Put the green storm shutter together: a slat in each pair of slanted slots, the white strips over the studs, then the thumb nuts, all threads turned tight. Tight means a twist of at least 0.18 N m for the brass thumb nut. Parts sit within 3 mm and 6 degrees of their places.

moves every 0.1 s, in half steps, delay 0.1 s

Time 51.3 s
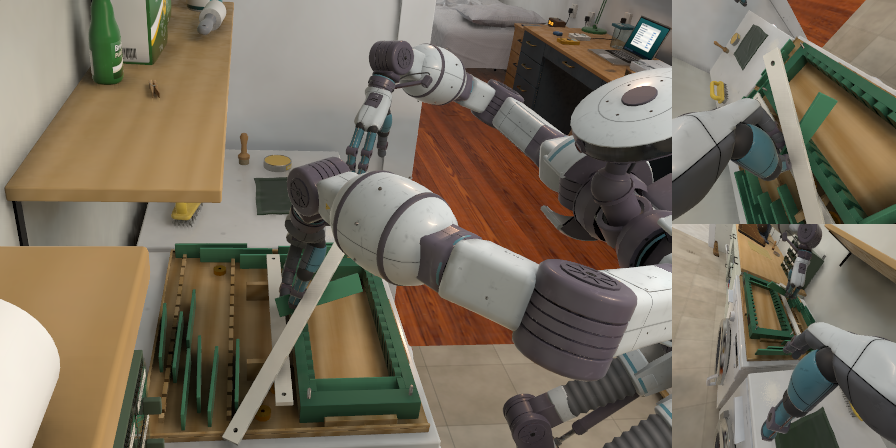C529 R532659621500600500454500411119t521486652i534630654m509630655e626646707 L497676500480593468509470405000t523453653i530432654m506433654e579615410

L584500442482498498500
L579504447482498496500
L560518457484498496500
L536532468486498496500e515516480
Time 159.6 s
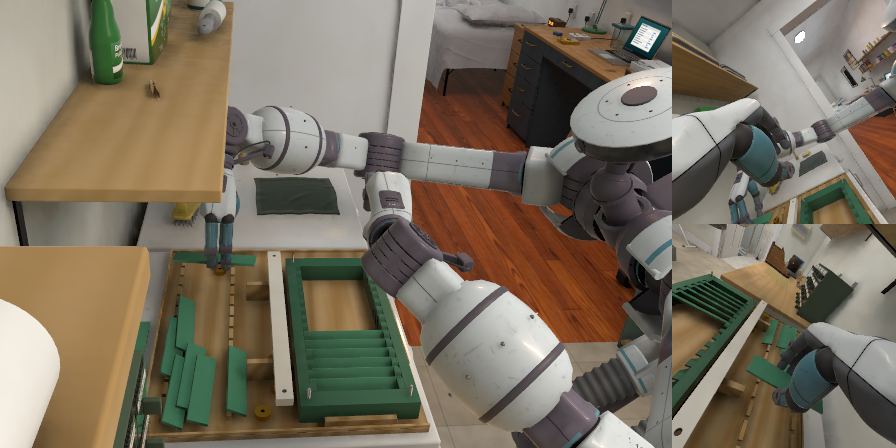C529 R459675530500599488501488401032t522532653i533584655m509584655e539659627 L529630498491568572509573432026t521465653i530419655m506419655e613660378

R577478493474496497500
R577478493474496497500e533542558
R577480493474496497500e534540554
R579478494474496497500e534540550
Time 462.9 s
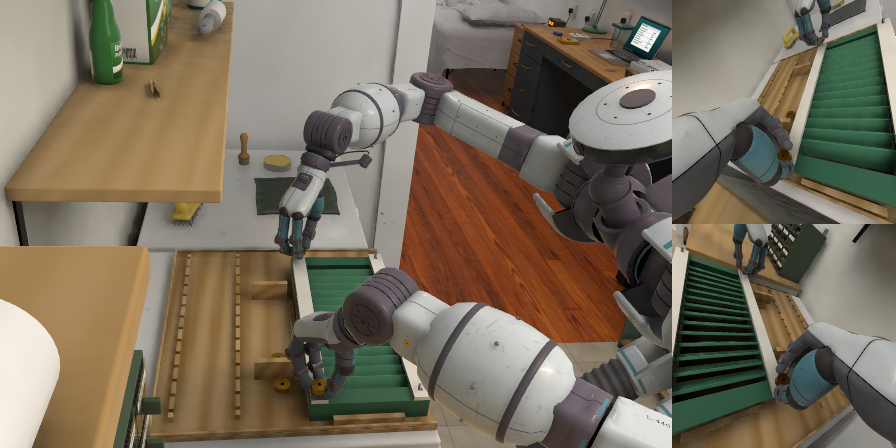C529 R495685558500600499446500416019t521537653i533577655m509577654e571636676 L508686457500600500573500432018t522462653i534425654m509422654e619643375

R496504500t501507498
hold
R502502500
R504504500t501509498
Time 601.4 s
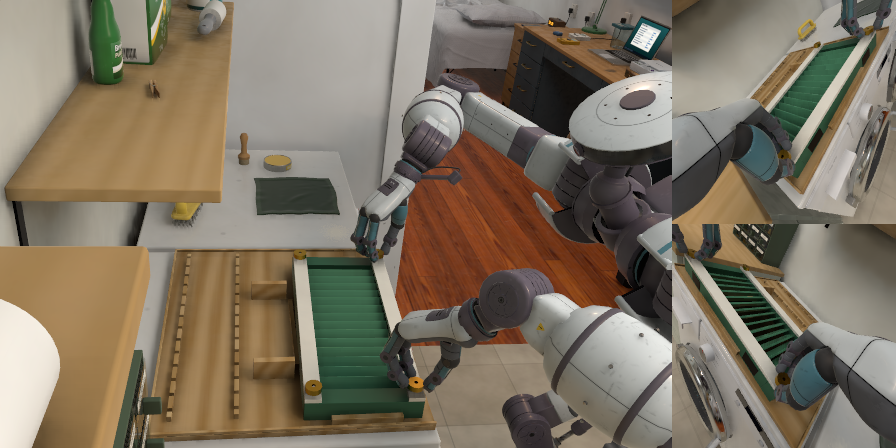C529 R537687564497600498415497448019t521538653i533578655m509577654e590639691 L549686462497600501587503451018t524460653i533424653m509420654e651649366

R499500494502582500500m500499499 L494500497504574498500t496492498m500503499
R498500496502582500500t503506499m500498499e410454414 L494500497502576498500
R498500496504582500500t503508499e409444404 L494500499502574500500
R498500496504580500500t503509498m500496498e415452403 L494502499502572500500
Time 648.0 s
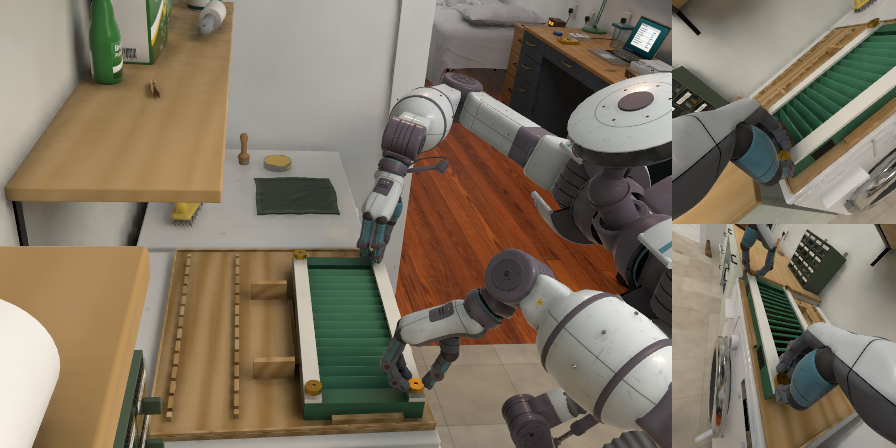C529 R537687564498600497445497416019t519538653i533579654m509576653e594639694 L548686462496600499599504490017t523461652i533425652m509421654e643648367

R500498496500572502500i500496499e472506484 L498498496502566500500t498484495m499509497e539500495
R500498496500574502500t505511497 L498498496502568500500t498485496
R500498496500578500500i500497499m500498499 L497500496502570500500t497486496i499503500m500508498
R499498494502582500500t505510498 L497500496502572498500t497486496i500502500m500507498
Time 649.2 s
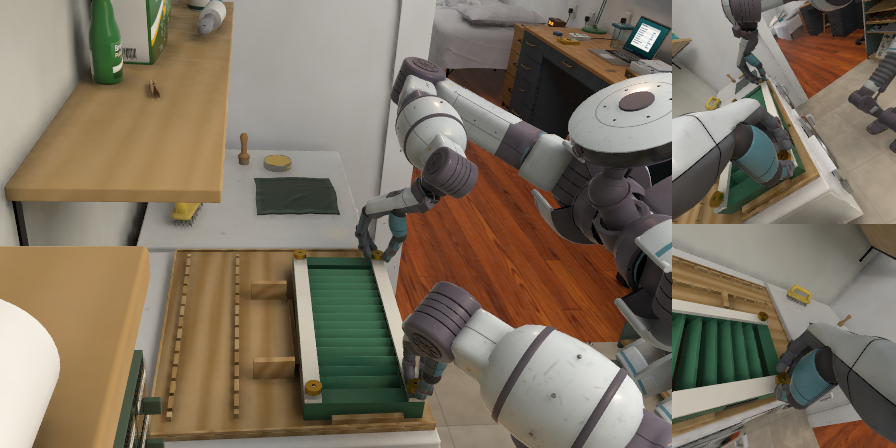C529 R538687563497600502416496554019t521539653i534579654m509578654e561623662 L549686461499600505506505400018t522461652i533424653m509420654e638650368

hold
Li500502500
L498500500500500500500i500501500
hold
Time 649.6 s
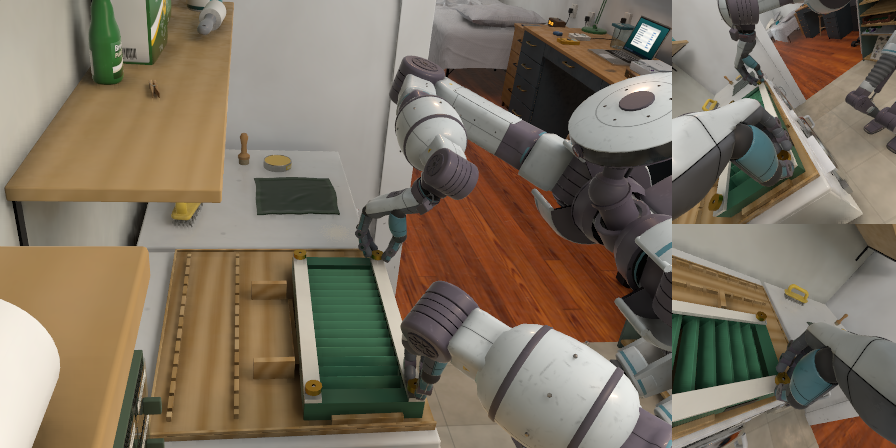C529 R538687563496600503416496554019t521539653i534579654m509578654e560622661 L549686461499600505505505400018t522461653i533425653m509420654e637650368

hold
Lt497490497
Rt503506499i499498500 Lt497492498m500505499
Rt501502500i500499500m500499500 L498502502t499497500i500501500m500502500
R498500500500498500500t500499500i500501500m500501500 L498502504500498498500t500501500i500499500m500499500
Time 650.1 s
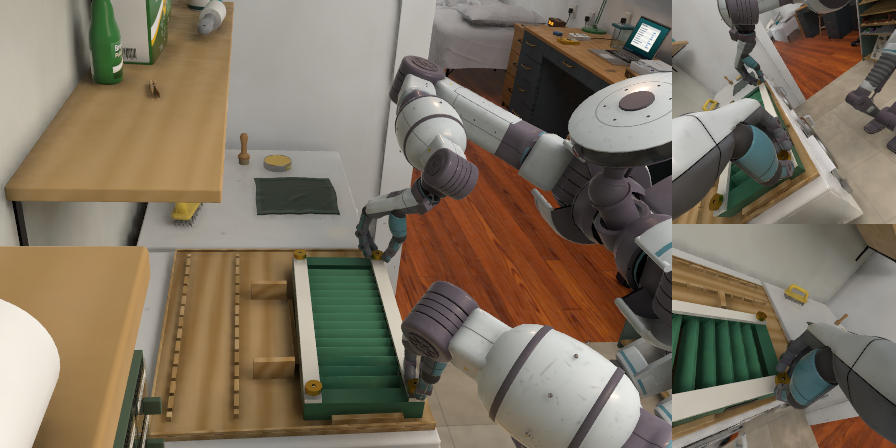C529 R538687563497600503416496554019t521539653i533579654m509578654e560622661 L549686461499600505505505400018t522461653i533425653m510420655e637650368

R498498500500484500500 L498500504500484498500
R498498502500468500500t500499500i500501500m500501500 L498498504500468498500t500500499i500498500
R500498502500448500500i500501500m500501500e547514562 L500498504498450500500t499500500i500498500m500498500
R500498502500432500500t500498500i500503500m500503500 L500496504498434502500t499501500i500497500m500497500
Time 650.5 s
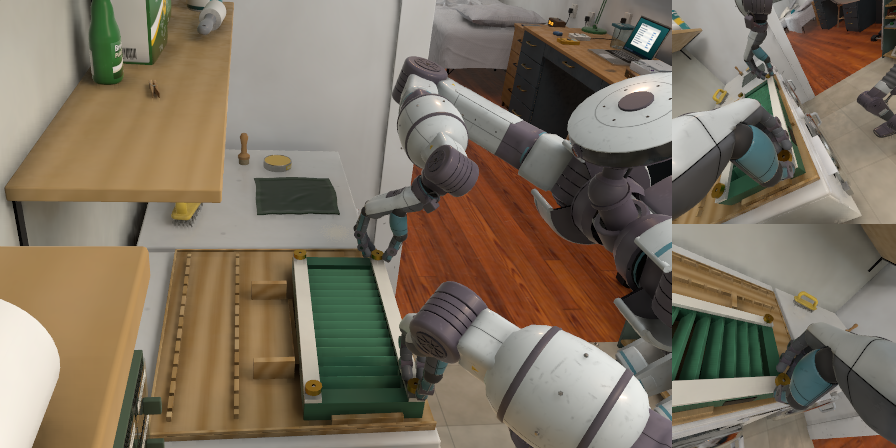C529 R537687563496600502408496539023t521536653i534580654m509580654e563623664 L548686461500600504522504402022t522464653i533423653m510419655e639650368

R500498504498428498500t500498499i500502500 L502496504500426502500t500501500m500498500
R500500504498430498500i500501500e577536580 L502498504502424502500
R500502504498442500500t500498500i500499500 L498500504502424502500t500500499
R502502502498458502500i500500501 L498500500500426500500
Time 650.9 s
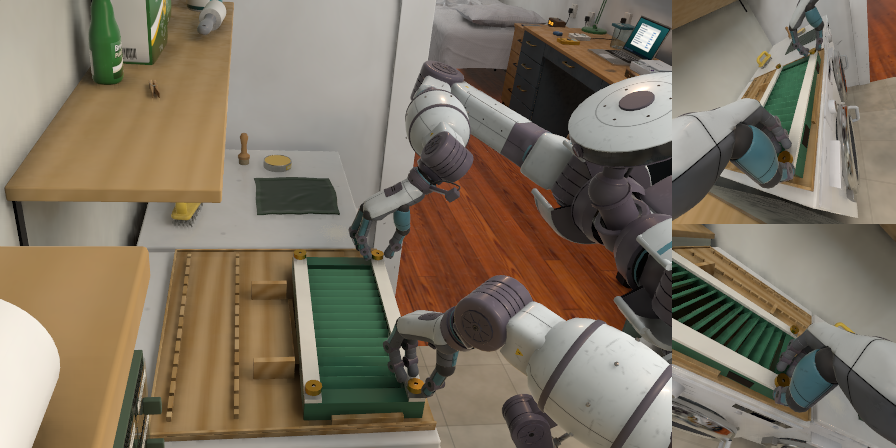C529 R537687563497600501401497489027t521535653i534582654m509583654e577629680 L548686462497600503570504428026t521466653i533421653m510417655e650649366

R502504500498472502500 L498500500500426500500t500499499e498490500
R500502500498484500500i500501500 L500500502500424502500
L500498502498424502500
R500500502498500500500 L500500502498420502500
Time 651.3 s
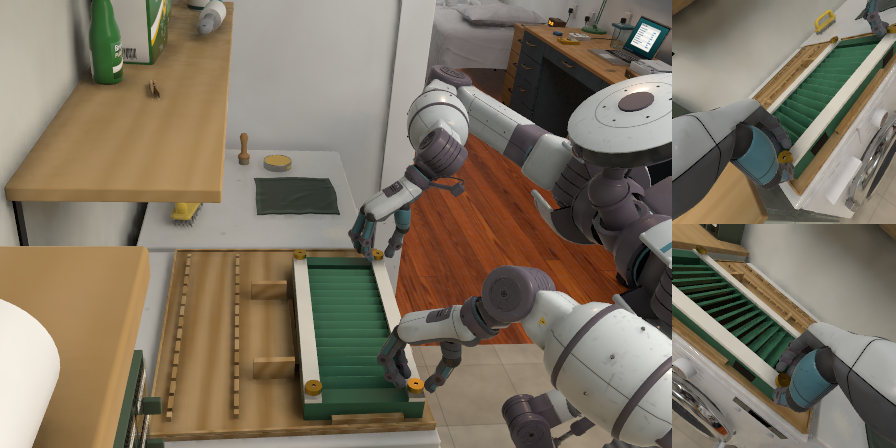C529 R538687563496600500404496471029t521533653i534582655m509583654e584633686 L548686462496600502597504477026t521465652i533421653m510417655e650648366

L498502502498414500500t500501501i500499501e407484519
L498502504498416500500i500498501
L498500504498420500500t500502501i500497501e385480536
L500504504496434500500
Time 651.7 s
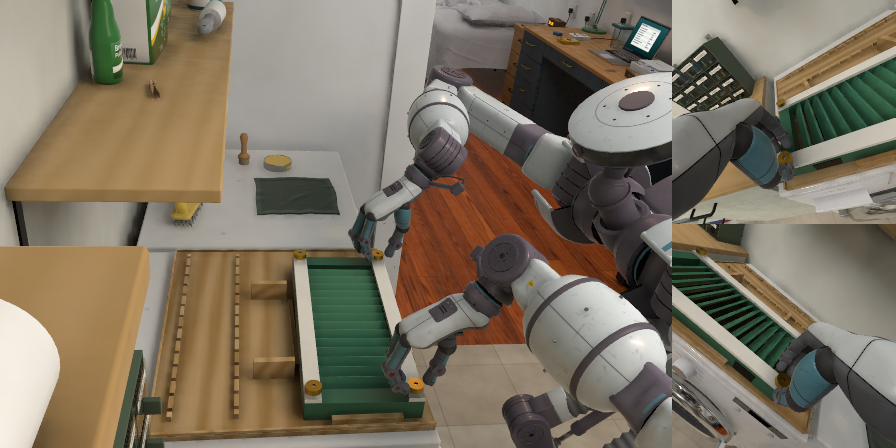C529 R538687564496600499404496471029t521533653i534583654m509583654e584633687 L548686462496600500593504537027t521466653i533419654m510417655e633645369

L500504502496452500500
R500500498 L500504500496470498500
L500502500
Li500499500
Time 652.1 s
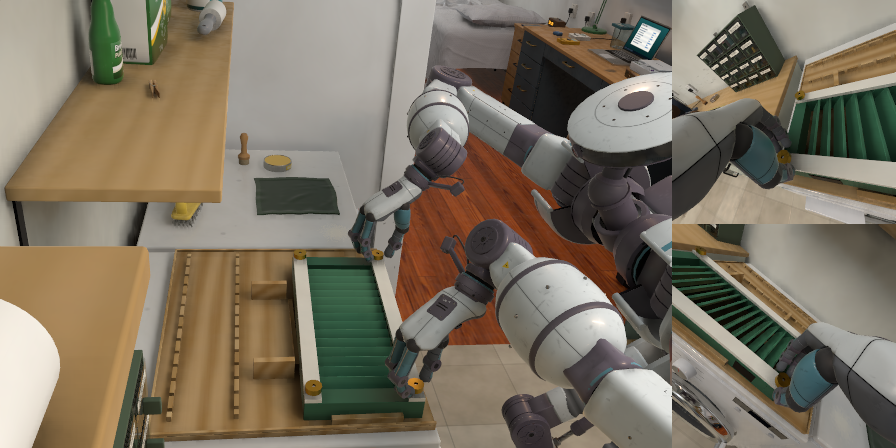C529 R538687563496600499404496471029t521533653i534583654m509583654e584633687 L547686462496600498577504564029t521467653i533418655m510417655e617643375

L500500500498500500500
hold
Rt500501500 Lm500501500
Rt500504500i500497500m500497500 Lt500496500i500504500m500504500
Rt500505500i500496500m500496500 L502502498t500495500i500505500m500505500
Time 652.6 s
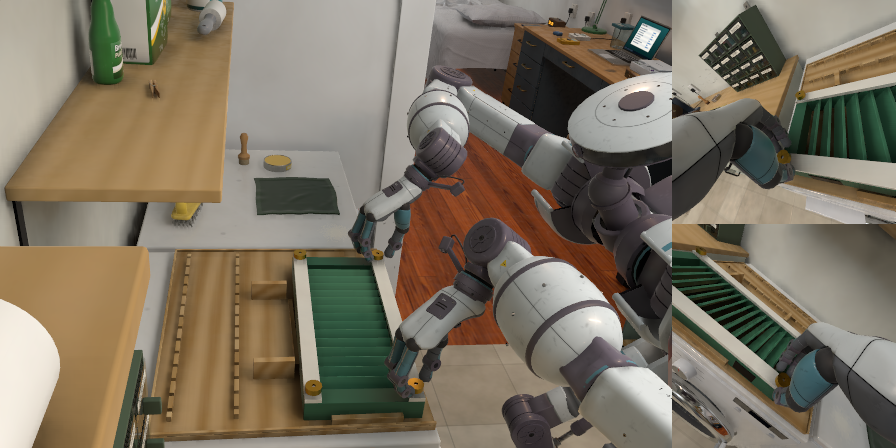C529 R538687563496600499404496471029t521533653i534583654m509583654e584633687 L547686462496600497577505564030t521467653i533417655m510417655e616643376

R500500502500502500500i500496500 L502502498500502500500
Rt500502499i499500500m500501500 Lt500499500i500500499m499502499
R500500500500510500500t501507498i499499499m500499499 L500500500500510500500t501494498i500502499m499504498
R498500500500524498500 L500500500500524500500t501489497i500504499m499507497e534500486
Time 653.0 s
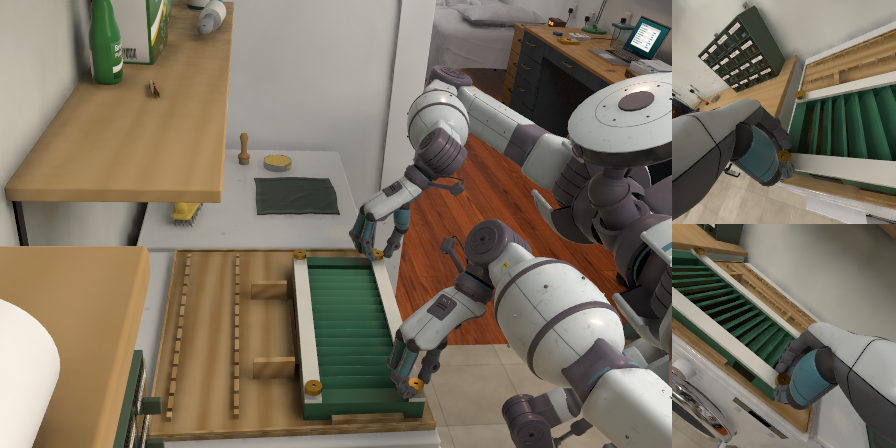C529 R538687563496600499404496472022t521537653i534579654m509580654e584633687 L548687462496600497577505563022t521463653i533421654m510419655e617643376

R496498498500544498500t501507498i500497499m500498499 L502500498500542500500t501488496i499505499
R498498496500564500500t501511497i500496499m500496499e433462437 L502498496502560500500
R500498496502576502500t501514496i500495499m500496499 L502498496502570500500t499489497m500507497
R500498496502578502500t502515496i499494499m499495499e419460406 L503498494502574500500
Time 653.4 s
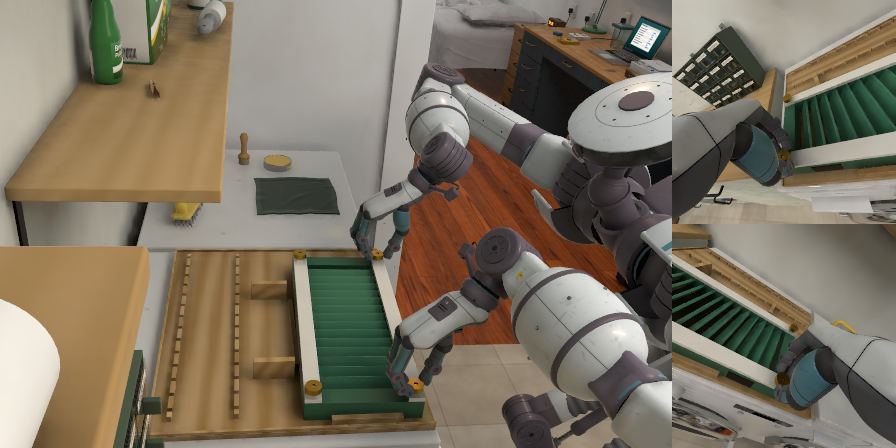C529 R538688564497600499400497503021t521538653i533579654m509579653e576629679 L548687462496600497593504538018t523460652i533424653m509420654e628645371

R498500498502568500500t503516495i499493498m499494498 L500498496502574500500t498488497i500504499m500509497
R498498498504550500500 L500498496502574500500
R498500500504530500500t504516496i499492498m500494498 L498498496504574500500
Rt503515496m500495498 L498498496504574500500
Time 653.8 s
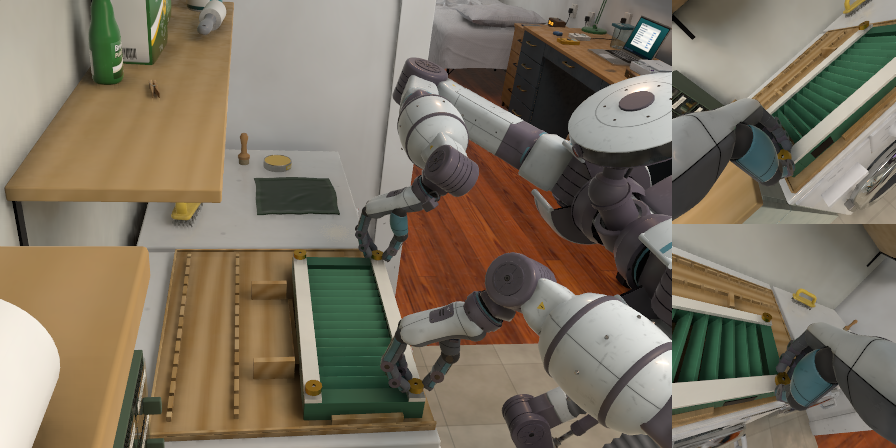C529 R538687563496600501413496549018t520539652i534579654m508578653e562624664 L548687462496600499599503483017t524461652i533425653m509421654e646648366

R498498500i499493498 L498500496502574500500t497489497i500502500m500507498e525500495
Rt503514496 L498500498502574500500t497491498m500506498
Rt502512497i499494499m500496499 L498500498502572498500t497492498i500501500
Rt502511497m500497499 L498500498502574498500t497492498m500505498
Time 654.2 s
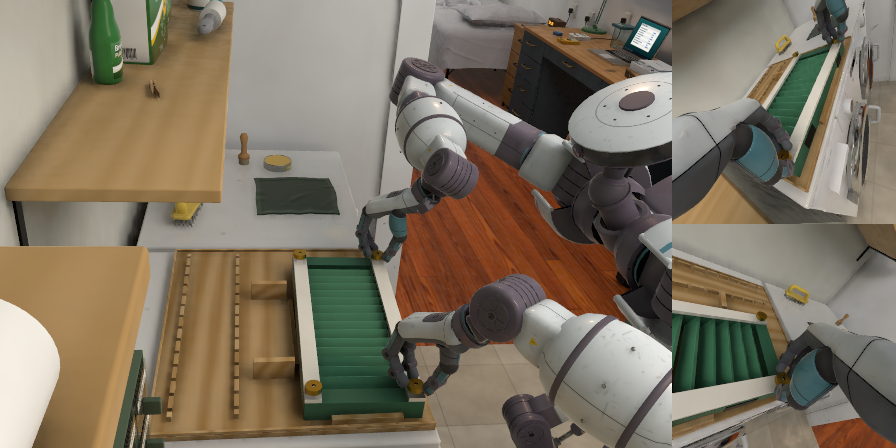C529 R538687563496600502416496554018t521539653i534579654m508577653e560623661 L549686462496600502575504434018t523461653i533425654m509421655e652648366

Ri499495499 L498500498502574498500t497494498i500499500
R498500500t502510498 L498502498502574498500t497495499m500504499e444502509
Rt502509498m500498499 L498502498500564498500t497496499i500499500
Ri499496499 L498502500500548498500
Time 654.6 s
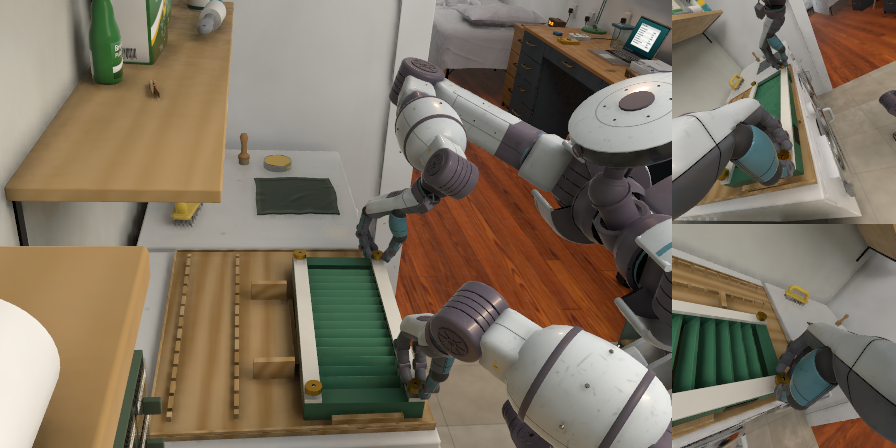C529 R538687563496600503416495554019t521539653i534579655m508578654e560623661 L549687461498600504529505404019t522462653i534424654m509421655e643650367

Rt502508498 L500502500500528498500
Ri499497499 L500502500500512498500m500503499
hold
Rt502507498
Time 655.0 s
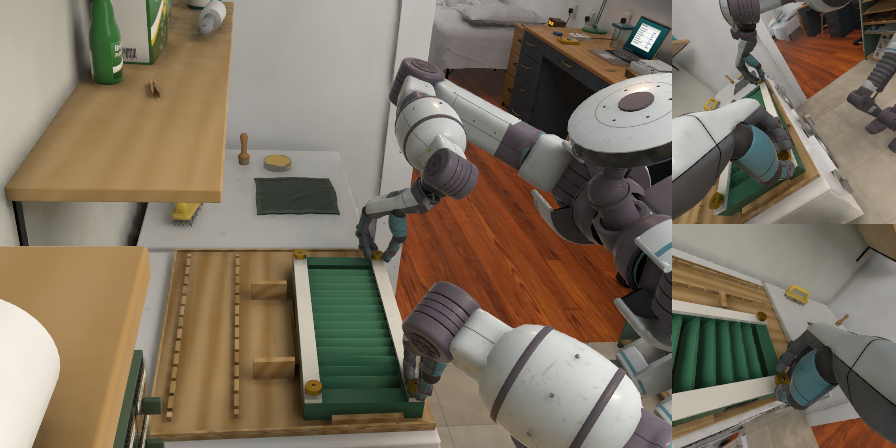C529 R538687563496600502416496554019t521538653i533579655m508578653e560623661 L549686461499600505506505400019t522462653i534424654m509421655e637650368

Rt502508498
Lt499498499m500502499
Rt503509498i499496499 Lt500501500m500501500
L500502502500490498500i500499500m500499500
L500500502500474498500t500501500
L500498502498454500500i500498500m500498500
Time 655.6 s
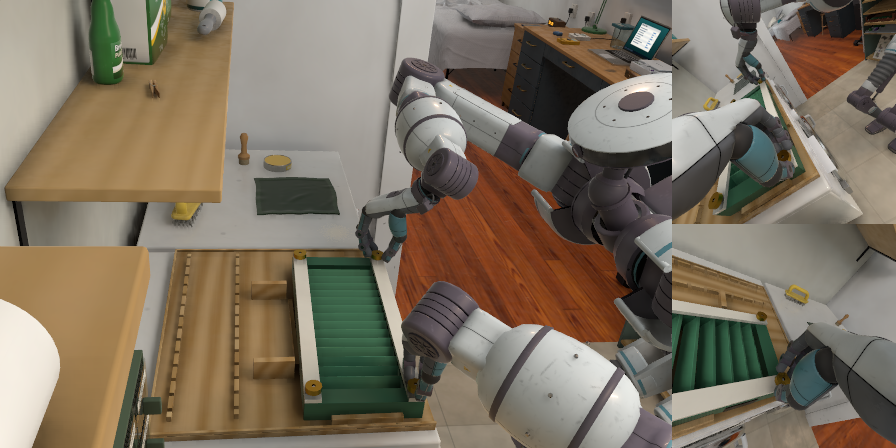C529 R538687563496600502416496554020t521538653i533579654m508578653e560623661 L549687461500600505509505400021t522464653i534424654m510420655e637650368

L500496502500434502500t500501500i500497500m500498500e556490491
L500496502500424502500t500503500i500497500m500497500
L500496504500424502500t500503500
L498498504500426502500i500498500
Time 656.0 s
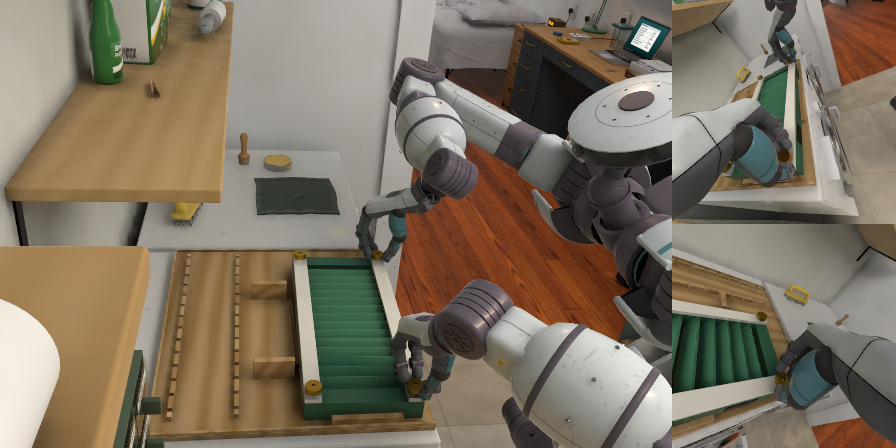C529 R538687563496600502416496554020t521538653i533579654m508578653e560623661 L549686461498600503551503414025t522465653i534421654m510417655e647649366

L498500502502426502500i500498501
L498498502502424502500i500498501m500501500
L500498500500424502500e486486502
L500500502498424502500i500499500
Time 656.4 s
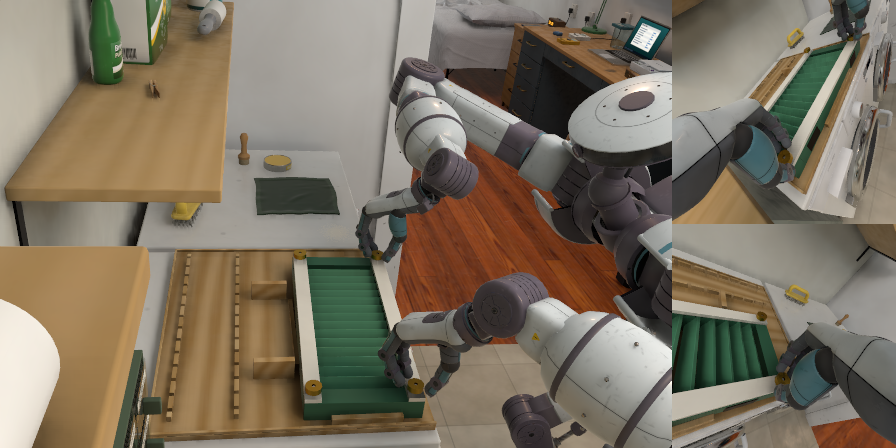C529 R538687563496600502416496554020t521538653i533579654m508578653e560623661 L548686462497600502589504455030t521467653i534418655m510416655e651649366

L498500502498422502500
L498500504498420502500
L500500504498422502500
L498502504498436500500
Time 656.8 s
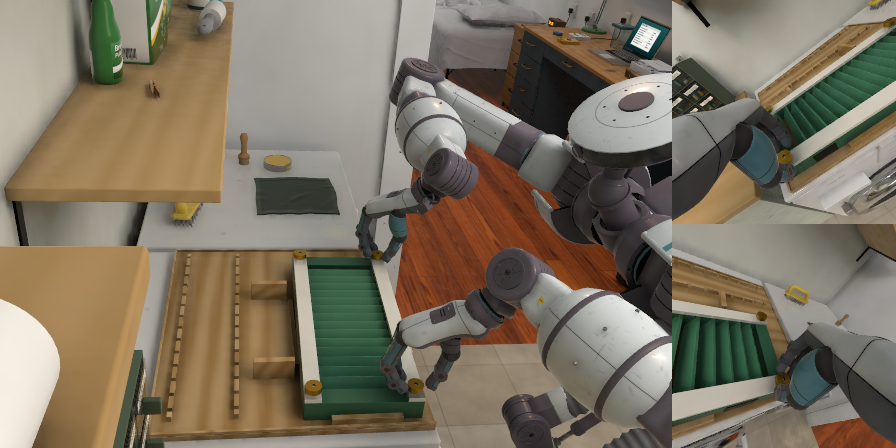C529 R538687563496600503416496554020t521538653i533579654m508578653e560623661 L548686462496600500599504511030t521467653i534417655m510417655e640646368

L498504502498454500500e431486522
L500504500496474500500
hold
hold
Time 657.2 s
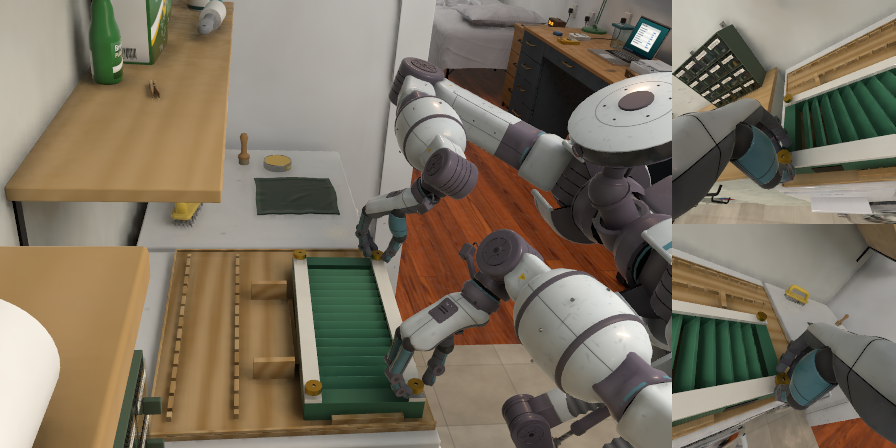C529 R538687563496600502416496554020t521538653i533579654m508578653e560623661 L548687462496600499589504545030t521467653i534417655m510417655e627644372

hold
L498500502t500497500i500503500m499504499
Rt501509498i500495499 L496500502500502500500t500495500i500505500m499506499
Li500505500m500505500
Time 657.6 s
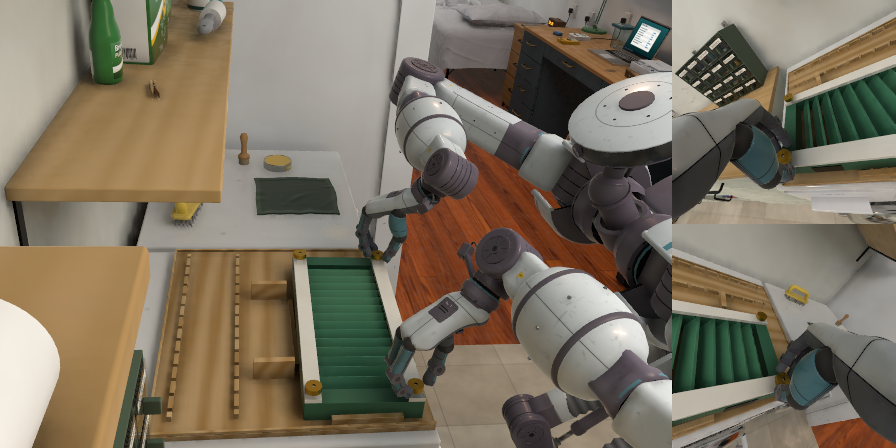C529 R538687563496600502416496554020t521538653i533579654m508578653e560623661 L548687462496600498589505546029t521467653i534418655m509418655e625643372

L500500500500504500500t500501500i500500499m500501500
L500498500500516500500t500495498i500501499m500502498
L500498498500532500500t501489497i499504499m500505497
L502500498500550498500t501491498i499503500m500504498
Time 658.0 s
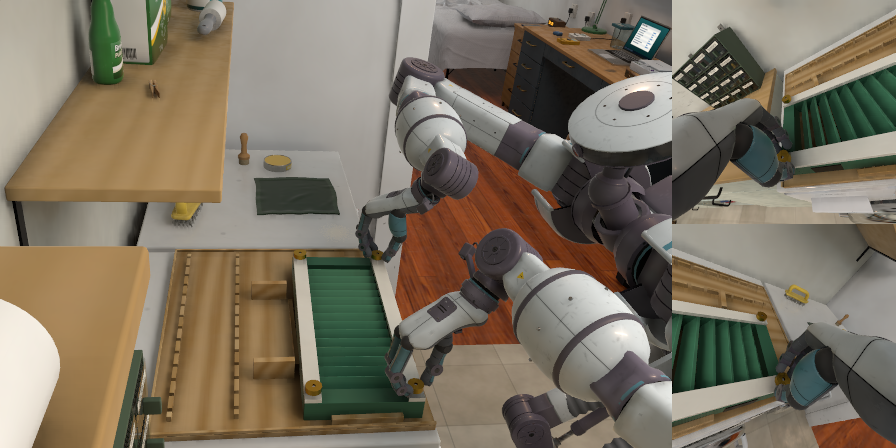C529 R538687563496600502416496554019t521538653i534579654m508578653e560623661 L547687462496600498591505540023t522464653i534421654m509420655e627644371

Rt502508498i499497499 L502498496502566498500t500489497i499504499m500505498
Rt502507498 L500498496502576500500t499488497i500503499m500506498
L498498496502576502500t499487497i500504499m500507498
L498498496504576500500t499485496i500505499m499509498
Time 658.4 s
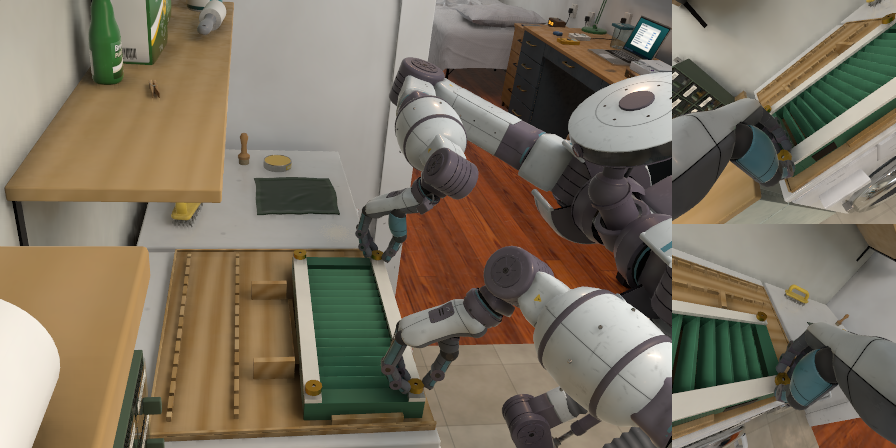C529 R538687563496600502416496554020t521538653i533579654m508578653e560623661 L548687462497600499600503495019t523462652i533424653m509421654e643647367

L498498498504576500500e539500495
Rt502509498i499495499 L498500498502574500500t499487496i499503499m500507497
Rt502510498m500497499 L498500498502574500500t498490497i499501500m500505498
L498500498502574498500t497492498i500499500m500504498
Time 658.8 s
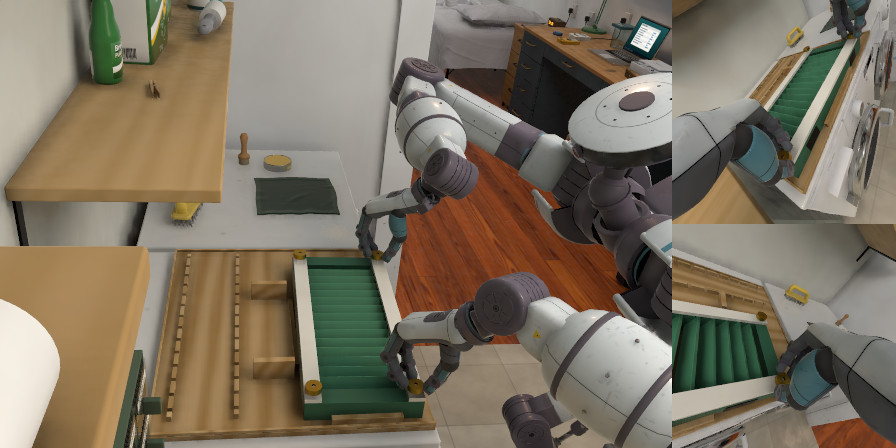C529 R538687563496600502416496554020t521538653i533579654m508578653e560623661 L549686462496600501582503443017t523462653i533426653m508422654e652648366

Ri499494498 L498500498502576498500t497492498
Rt502509498 L496502498502576498500t497493498
Rt502508498i499495498 L496502498502574498500m501504499e440502511
Re500496496 L498502500500562498500
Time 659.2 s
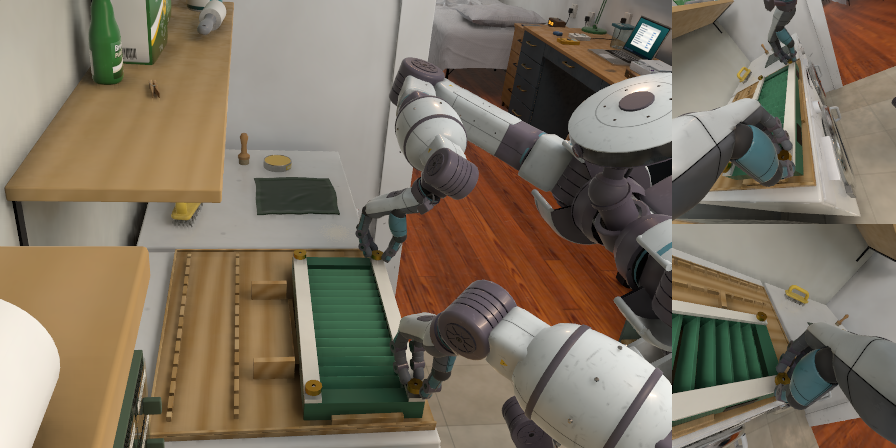C529 R538687563496600502416495554019t521538653i533579654m508578653e560623661 L549686461498600504539504408019t523462653i533425654m508421654e645649367

L498502500500544498500
L498502500500524498500
Rt502509498
hold
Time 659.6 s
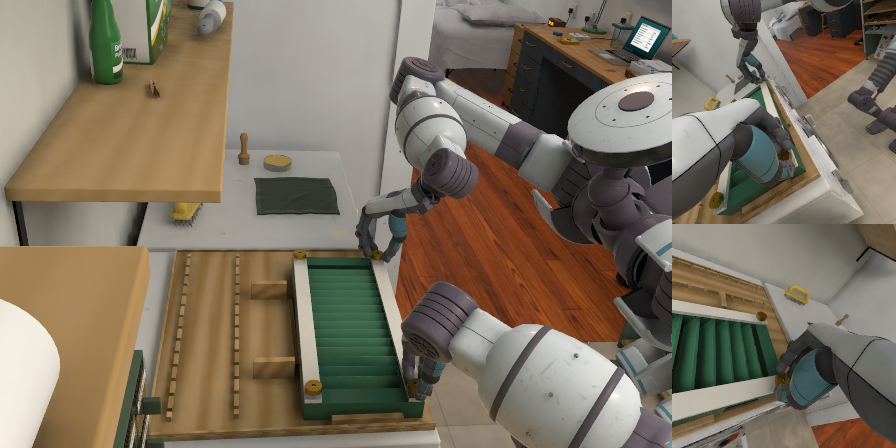C529 R538687563496600502416496554019t521538653i533579654m508577653e560623661 L549687461499600505506505400019t523462653i534425654m509421654e637649368

hold
Rt501505499i500497499m500498499 Lt498496499m500502499
R498500500500496500500t500501500i500499500m500499500 L496502502500498498500t500499500m500501500
R498498500500484500500t500499500i500501500m500501500 L496500502500486500500t500501500i500499500m500499500
R500496500500468500500 L498498502498470500500
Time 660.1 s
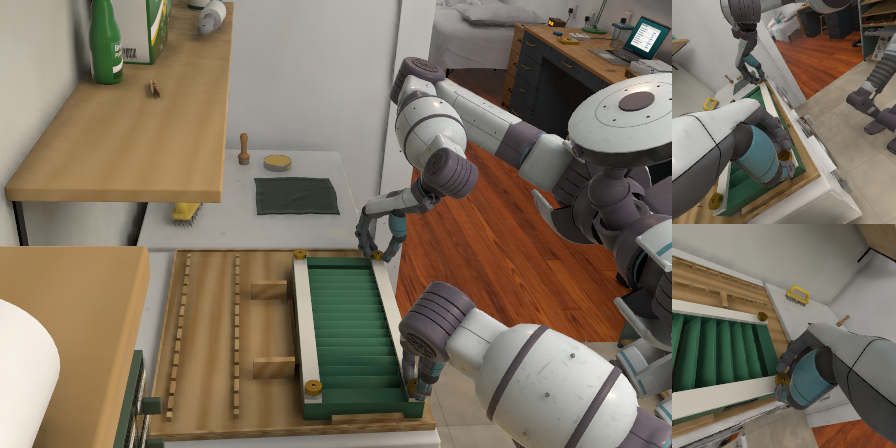C529 R538687563496600502414496551021t521537653i533579654m508578654e561623662 L548687461500600505507505400020t523464653i534424654m509421654e636649368

R502496502500448500500t500499500i500502500m500502500e549512562 L500498502498448500500t499500500i500499500m500498500
R500498504498432500500i500502500 L500498502500432500500t500501500i500499500m500498500
R500498504498424498500t500498500i500502500m500503500 L502496502500426502500t500502500i500497500m500497500
R500500504498422500500t500498500i500501500m500502500e585542583 L500496502500424502500
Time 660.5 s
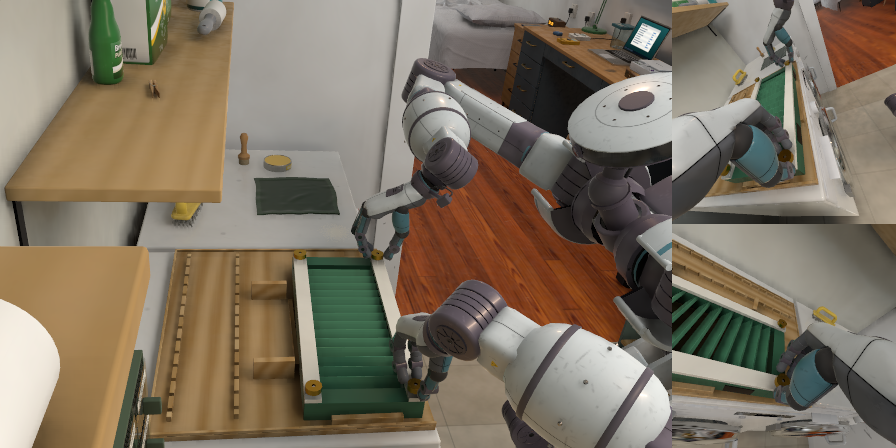C529 R538687563497600501401496512024t521536653i533581654m508580654e570626673 L548686461499600503547503412024t522465653i534422654m509419655e644649367

R498500502498422502500m500501500 L498498502500424502500i500497500m500498500
R498498502498424502500t500498500m500501500 L500500500500426502500
R498500502496426500500e569530549 L500500500500426502500
R498500502496426500500i500501501m501502501 L500500500500428502500t499500500i500499501e488490501
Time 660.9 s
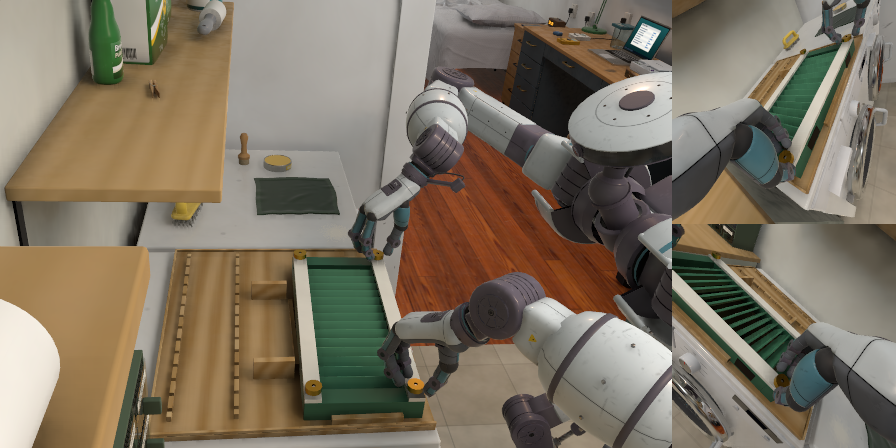C529 R537686563496600500410497456028t521534653i533582654m508582654e586634688 L548686461497600502587503451028t523467653i534419654m509417655e651648366

R498500502496428500500 L500500500500428502500i500499501
R498500502498428498500t501500500 L500498502498430502500i500499500
R498502500498430498500 L500502502498430500500i500499500
R496502500498430498500 L498502502498432500500e417480520
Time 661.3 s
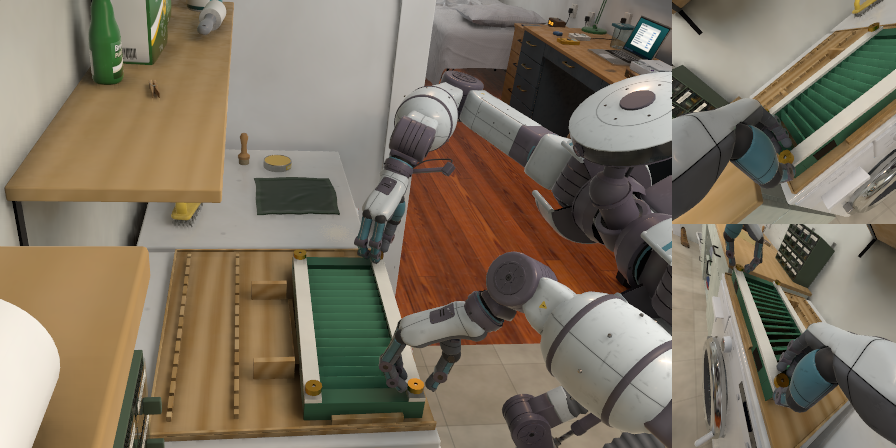C529 R537686564497600498446497416030t521533653i533583655m509583655e594638694 L548686461496600501600504502029t522467653i534418654m509417655e645647367

R498504502498430498500 L500502504498430500500
R500500502498428498500 L500500504496430500500
R500502500498438498500 L500502504496440500500e403484537
R498504498498454498500e468500480 L498504502496454500500
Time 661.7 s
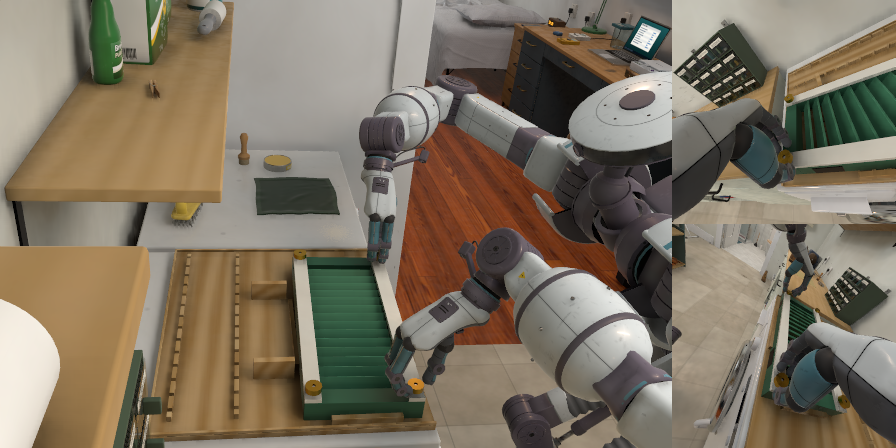C529 R537687564499600496496496400030t521533653i533583655m509583655e590641692 L548686462496600499586504550029t522467653i534417655m509417655e627643371

R500504498500472498500 L500504500496472498500
hold
hold
hold
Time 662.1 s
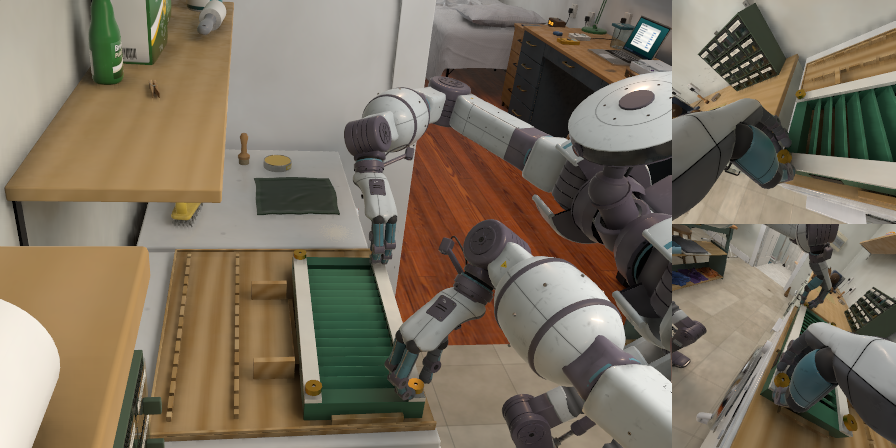C529 R537687564500600496513496401030t521533653i533583655m509583655e586641689 L548687462497600497577504564029t522467653i534417655m509417655e617641376

R500502502t500501500i500498500m500499500 L500500500500500500500t500499500i500501500m500501500
R500502502500502500500t500505500i500494500m500496500 Lt500496500i500504500m500504500
Rt500506500i500493500m500495500 L502500498500502500500t500495500i500505500m500505500
R500500500500502500500i500493500m500495500 Li500505500m500505500
